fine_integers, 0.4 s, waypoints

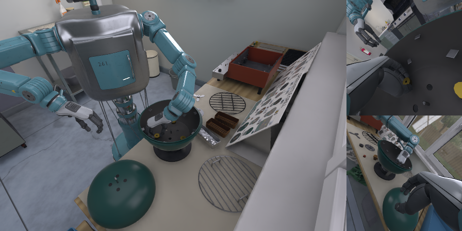R 480 -139 1003, 6 8 -99, 54 84 10, 33, tips 15 23 124, 23 71 125, 7 71 125. L 525 98 902, 0 -6 -100, 28 96 -6, 17, tips 15 -32 124, 24 -63 124, 6 -65 125. Base. Camera 1033 8 1492, -69 23 -68, 37 93 -5
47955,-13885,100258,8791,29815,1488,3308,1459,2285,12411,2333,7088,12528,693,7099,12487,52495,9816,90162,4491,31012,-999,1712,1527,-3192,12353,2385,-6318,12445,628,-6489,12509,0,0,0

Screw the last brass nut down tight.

47979,-13899,100201,8775,29779,1439,3277,1469,2277,12413,2326,7118,12526,691,7105,12484,52568,10002,90362,1269,31351,-921,2165,1530,-2886,12376,2415,-6596,12492,633,-6749,12532,29,-14,0
